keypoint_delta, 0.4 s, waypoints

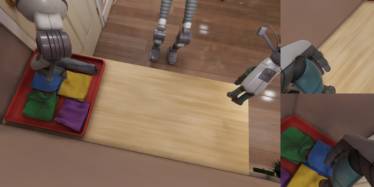R -349 648 280, 8 100 -1, -98 8 21, 40, tips 21 28 153, 30 88 155, 6 88 155. L 409 588 204, 3 100 6, 50 -7 86, 40, tips 21 -28 153, 30 -88 154, 6 -88 154. Base. Camera 765, 3 96 29, 100 -3 0

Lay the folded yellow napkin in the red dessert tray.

R507494500511499498492501503t500493500i500507500m500507500 L500500501501501502497501494t500500500i500499500 B500500500
